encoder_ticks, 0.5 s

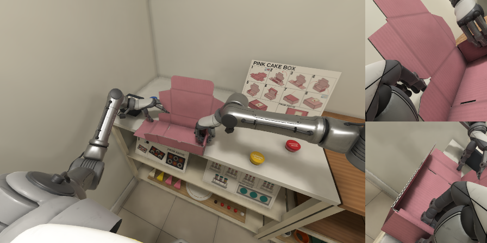R joints 79 27 -81 98 86 -50 -8, 563 119 907, 0 -10 -100, -5 99 -10, 11, tips 16 36 134, 25 63 134, 6 64 134, -11 64 131. L joints 16 35 20 94 88 -81 -50, 624 403 907, 29 -43 -85, -54 67 -52, 97, tips 9 6 133, 24 -103 137, 7 -113 135, -11 -113 131. Torso joints 729. Base. Head 25 43. Camera 128 34 1433, 66 30 -69, 42 -91 0
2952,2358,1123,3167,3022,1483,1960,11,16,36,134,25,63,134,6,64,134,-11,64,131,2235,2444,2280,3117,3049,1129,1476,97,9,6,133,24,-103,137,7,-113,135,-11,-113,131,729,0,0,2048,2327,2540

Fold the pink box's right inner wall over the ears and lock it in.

2892,2393,1161,3190,3027,1560,1907,0,20,69,119,22,51,129,6,61,132,-11,62,130,2233,2430,2286,3100,3061,1135,1453,98,10,7,133,24,-105,136,7,-113,135,-11,-113,131,728,0,0,2048,2326,2540
